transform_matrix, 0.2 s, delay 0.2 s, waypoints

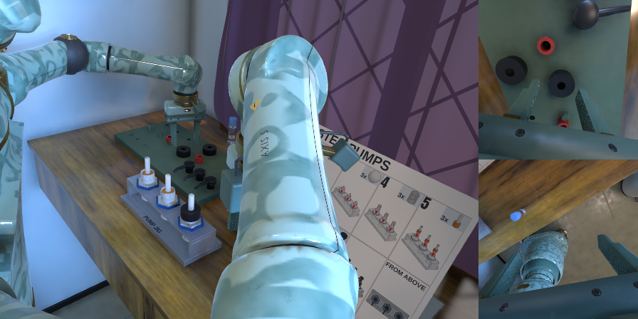R 441 -233 283, 0 0 -100, 0 -100 0, 110. L 561 461 64, 1 0 -100, -100 6 -1, 54. Base. Camera 259 -546 614, 37 78 -50, 92 -39 8
right matrix: 1.000 0.000 -0.001 0.441 0.000 -1.000 0.000 -0.233 -0.001 0.000 -1.000 0.283; gripper: 0.110
left matrix: -0.061 -0.998 0.010 0.561 -0.998 0.061 -0.002 0.461 0.001 -0.010 -1.000 0.064; gripper: 0.054
base: 0.000 0.000 0.000

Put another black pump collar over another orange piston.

right matrix: 1.000 0.000 -0.001 0.441 0.000 -1.000 0.000 -0.234 -0.001 0.000 -1.000 0.283
left matrix: -0.061 -0.998 0.010 0.557 -0.998 0.061 -0.002 0.461 0.001 -0.010 -1.000 0.037
